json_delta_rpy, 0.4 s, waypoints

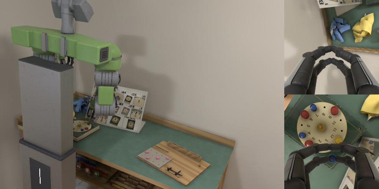R 418 148 881, -20 27 -94, 81 58 -1, 0, tips 18 -11 126, 18 2 124, -18 16 130, -18 -14 130. L 530 426 1189, 52 1 -85, -84 17 -51, 0, tips 19 4 146, 18 -5 145, -18 -5 146, -18 4 146. Base. Camera -1028 -926 1816, 84 40 -37, 46 -88 9

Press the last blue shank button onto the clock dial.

{"right": {"position": {"x": -30.9, "y": 91.1, "z": -10.0}, "rotation": {"roll": 0.5, "pitch": -0.2, "yaw": -0.3}, "thumb": {"thumb_x": 0.0, "thumb_y": 1.2, "thumb_z": -0.3}, "index": {"index_x": 0.0, "index_y": -3.1, "index_z": -1.7}, "middle": {"middle_x": 0.0, "middle_y": -17.0, "middle_z": -9.2}, "ring": {"ring_x": 0.0, "ring_y": 17.9, "ring_z": -10.2}}, "left": {"position": {"x": -0.3, "y": -0.8, "z": 0.3}, "thumb": {"thumb_x": -0.1, "thumb_y": -29.9, "thumb_z": -20.0}, "index": {"index_x": 0.0, "index_y": 39.1, "index_z": -29.1}, "middle": {"middle_x": 0.0, "middle_y": 39.0, "middle_z": -30.0}, "ring": {"ring_x": 0.0, "ring_y": -39.0, "ring_z": -30.0}}, "base": {"forward": 0.4, "left": 0.3, "turn_left": 0.0}}
